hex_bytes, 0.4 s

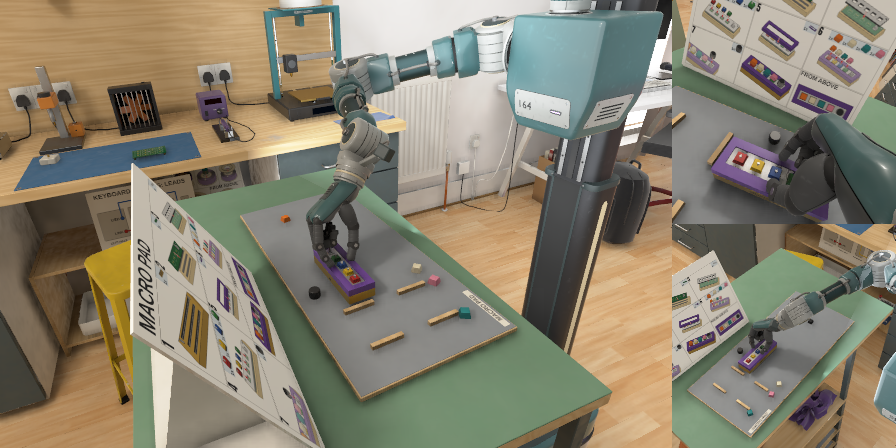R -19 445 670, 16 92 -35, -90 -1 -44, 14, tips 17 26 123, 15 66 125, 6 44 74, -10 40 66, -21 39 60. Base. Camera 501, -3 49 87, 100 6 0

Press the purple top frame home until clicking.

80481C67D8118007E8EC980F86B7EC8127907DE8018017D680380C7E27FD8007E5801802806
